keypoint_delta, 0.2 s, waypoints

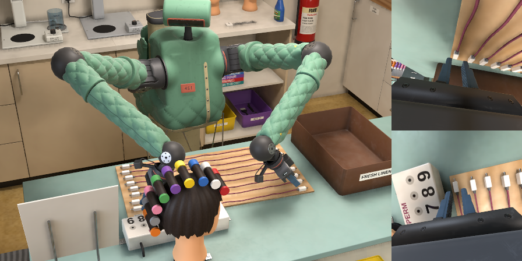R -168 1149 1411, -45 88 -12, -26 0 96, 21. L 358 1154 1554, 62 77 17, -26 0 96, 23. Base. Camera 1210, 0 52 85, 100 0 0

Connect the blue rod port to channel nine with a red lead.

R492522494498499502499499502 L515520501498499501499499501 B500500500
